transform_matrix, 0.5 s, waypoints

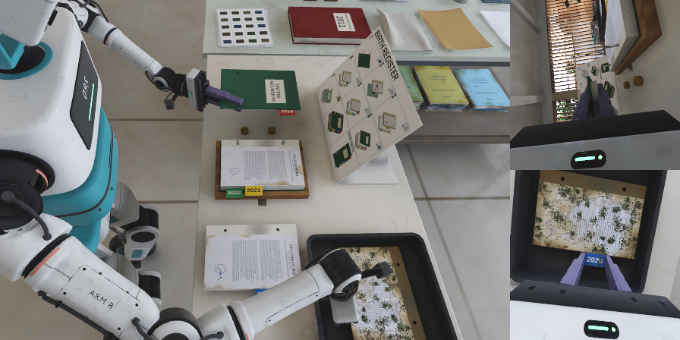R 625 -362 802, 26 -3 -97, -13 -99 -1, 48. L 471 241 896, 84 -55 -1, -1 0 -100, 16. Base. Camera 346 -534 1656, 14 56 -81, 98 -18 5
right matrix: 0.957 -0.134 0.257 0.625 -0.131 -0.991 -0.029 -0.362 0.258 -0.006 -0.966 0.802; gripper: 0.048
left matrix: -0.549 -0.011 0.836 0.471 -0.836 -0.004 -0.549 0.241 0.009 -1.000 -0.008 0.896; gripper: 0.016
base: 0.000 0.000 0.000

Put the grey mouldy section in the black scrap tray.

right matrix: 0.957 -0.133 0.256 0.625 -0.128 -0.991 -0.035 -0.363 0.258 0.000 -0.966 0.799; gripper: 0.060
left matrix: -0.549 0.002 0.836 0.471 -0.836 0.003 -0.549 0.241 -0.004 -1.000 0.001 0.898; gripper: 0.000
